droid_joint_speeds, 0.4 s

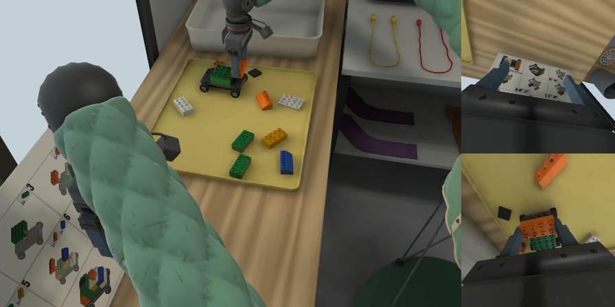R joints 114 60 -112 109 -79 85 -127, 730 -359 86, 0 0 -100, 12 99 0, 62. L joints 119 51 -99 96 109 -101 45, 774 321 288, 0 0 -100, 0 100 0, 110. Torso joints 452. Camera 539 631 780, 15 -67 -73, -98 -20 -3

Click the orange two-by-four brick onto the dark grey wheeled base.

[0.00, -0.01, 0.00, 0.00, 0.00, 0.00, 0.01, 0.54, 0.00, 0.00, 0.00, 0.00, 0.00, 0.00, 0.00, 0.00, 0.000]
